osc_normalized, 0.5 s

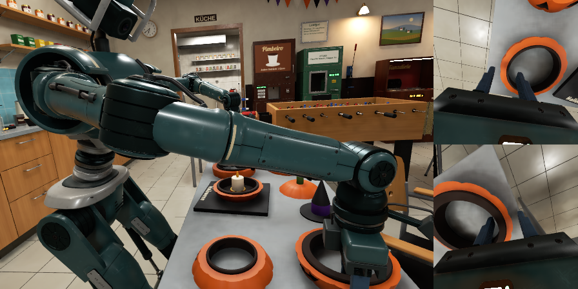R 576 -364 21, 1 1 -100, -20 -98 -1, 50. L 377 312 78, 0 0 -100, 0 -100 0, 46. Base. Camera 410 -699 350, -10 97 -24, 99 9 -6

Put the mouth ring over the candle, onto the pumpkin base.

[0.001, -0.002, -0.004, 0.000, 0.000, 0.000, 0.73, 0.000, 0.000, 0.000, 0.000, 0.000, 0.000, 0.16, 0.000, 0.000, 0.000]
